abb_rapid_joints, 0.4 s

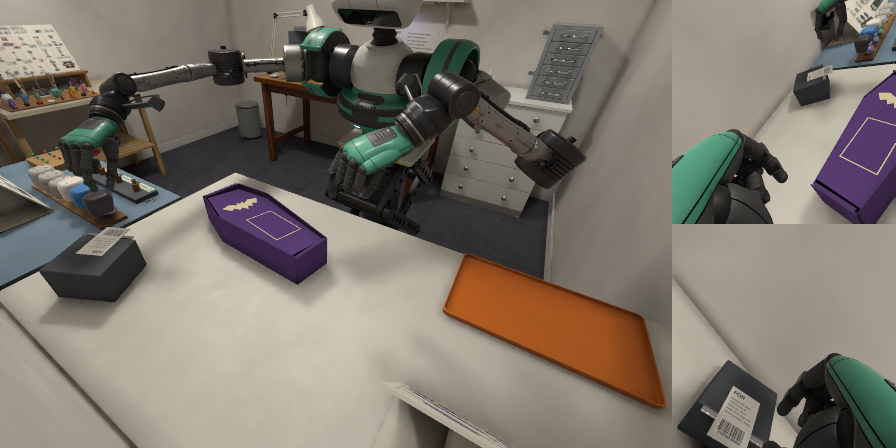R joints 99 43 -89 56 113 -38 -30, 754 -257 951, 28 17 -95, 81 49 32, 14, tips 15 27 124, 16 67 125, 6 43 74, -10 40 66, -21 39 60. L joints 52 62 -23 115 85 -70 6, 516 206 997, 4 -24 -97, -82 55 -17, 35, tips 15 -11 124, 15 -78 125, 6 -44 74, -10 -40 67, -21 -39 60. Torso joints 197. Base. Camera 917 463 1272, -66 -47 -59, -59 80 3
T_ROB_R: MoveAbsJ [99.1,42.8,-88.7,55.8,113.4,-37.8,-30.0], vmax, fine, tool0;
T_ROB_R: g_MoveTo 13.9;
T_ROB_R: Set_thumb [15.5,26.5,123.9];
T_ROB_R: Set_index [15.7,67.4,124.9];
T_ROB_R: Set_middle [6.2,43.4,74.0];
T_ROB_R: Set_ring [-10.0,39.8,65.8];
T_ROB_R: Set_little [-21.1,38.7,59.5];
T_ROB_L: MoveAbsJ [51.9,62.4,-23.0,114.6,84.8,-70.4,6.4], vmax, fine, tool0;
T_ROB_L: g_MoveTo 34.6;
T_ROB_L: Set_thumb [15.1,-11.4,124.4];
T_ROB_L: Set_index [15.4,-78.3,125.4];
T_ROB_L: Set_middle [6.2,-43.7,74.0];
T_ROB_L: Set_ring [-9.5,-39.7,66.7];
T_ROB_L: Set_little [-21.0,-39.3,59.8];
Set_torso [196.9];
Set_base [0.0,0.0,0.0];

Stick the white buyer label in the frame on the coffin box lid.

T_ROB_R: MoveAbsJ [97.8,41.6,-87.3,52.8,114.3,-37.0,-32.2], vmax, fine, tool0;
T_ROB_R: g_MoveTo 17.6;
T_ROB_R: Set_thumb [15.5,23.5,124.5];
T_ROB_R: Set_index [15.4,69.4,125.4];
T_ROB_R: Set_middle [6.1,43.4,74.6];
T_ROB_R: Set_ring [-10.0,39.9,66.4];
T_ROB_R: Set_little [-20.7,38.7,59.7];
T_ROB_L: MoveAbsJ [52.0,62.3,-23.0,114.5,84.8,-70.5,6.4], vmax, fine, tool0;
T_ROB_L: g_MoveTo 25.2;
T_ROB_L: Set_thumb [15.1,-17.7,124.4];
T_ROB_L: Set_index [15.4,-70.3,125.5];
T_ROB_L: Set_middle [5.9,-43.0,74.2];
T_ROB_L: Set_ring [-9.8,-39.8,67.4];
T_ROB_L: Set_little [-20.8,-39.4,59.9];
